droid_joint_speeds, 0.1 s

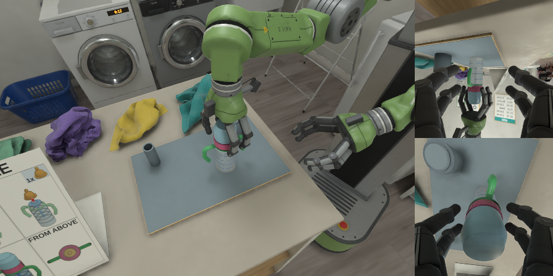R joints 6 1 60 46 131 132 42, 559 -249 136, 4 -1 -100, 11 99 0, 71, tips 18 -44 147, 18 43 147, -18 44 147, -18 -43 147. L joints -45 -18 -2 116 158 42 92, 419 -101 96, 69 -53 -48, 61 79 0, 76, tips 19 46 147, 18 -46 147, -18 -46 147, -18 46 147. Torso joints 785. Base. Camera 802 7 563, -38 -51 -77, -75 66 -7

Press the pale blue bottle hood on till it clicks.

[0.00, 0.03, -0.26, 0.08, 0.18, -0.27, 0.18, 0.43, 0.000, 0.000, 0.000, 0.000, 0.000, 0.000, 0.000, 0.000, 0.000, 0.000, 0.000, 0.000, -0.01, 0.00, 0.00, 0.01, -0.01, 0.00, 0.01, 0.40, 0.000, 0.000, 0.000, 0.000, 0.000, 0.000, 0.000, 0.000, 0.000, 0.000, 0.000, 0.000, 0.000, 0.000, 0.000, 0.00]
